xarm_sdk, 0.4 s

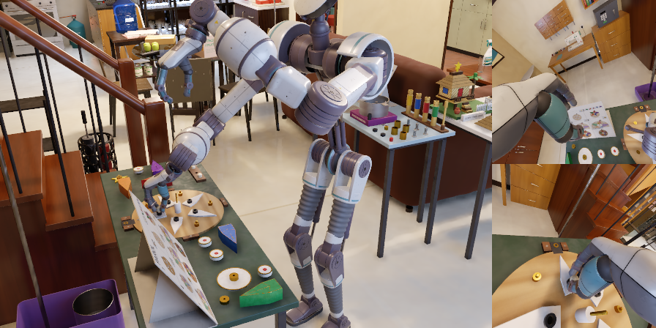R 675 -246 850, 1 0 -100, 48 -88 0, 11, tips 22 43 153, 30 74 154, 6 74 155. L 694 6 1371, -1 0 -100, -100 0 1, 50, tips 22 -23 153, 30 -93 155, 6 -93 154. Camera 1435 1262 1819, -56 -70 -43, -77 64 -3
right.set_servo_cartesian([675.5, -245.7, 850.4, 180.0, -0.4, 28.5])
right.set_gripper_position(78)
right.move_thumb(22.1, 42.6, 153.1)
right.move_index(29.9, 73.8, 154.2)
right.move_middle(6.0, 73.9, 154.9)
left.set_servo_cartesian([694.0, 6.5, 1370.7, 179.7, -0.1, -90.0])
left.set_gripper_position(358)
left.move_thumb(21.6, -22.8, 153.0)
left.move_index(29.6, -93.2, 154.7)
left.move_middle(6.1, -93.3, 154.3)

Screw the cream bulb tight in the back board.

right.set_servo_cartesian([675.7, -245.8, 852.8, 180.0, -0.4, 29.1])
right.set_gripper_position(72)
right.move_thumb(22.0, 41.4, 153.2)
right.move_index(29.8, 74.8, 154.2)
right.move_middle(6.0, 74.9, 154.9)
left.set_servo_cartesian([693.6, 6.5, 1370.7, 179.6, -0.1, -90.0])
left.set_gripper_position(362)
left.move_thumb(21.6, -22.3, 153.6)
left.move_index(29.6, -94.1, 154.8)
left.move_middle(6.0, -93.2, 154.9)
